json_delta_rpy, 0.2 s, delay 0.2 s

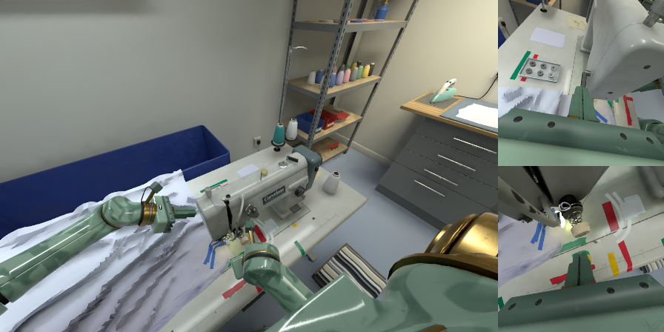R 316 -134 84, 42 -4 -90, -7 -100 1, 2. L 505 -21 164, 1 -82 -58, -100 -5 5, 0. Base. Head -28 42. Camera 123 -39 673, 66 -35 -67, -47 -88 0

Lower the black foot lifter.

{"right": {"position": {"x": 29.4, "y": 22.1, "z": -14.4}, "rotation": {"roll": -0.8, "pitch": -10.3, "yaw": 1.3}, "grip": 0.05}, "left": {"grip": 0.05}}
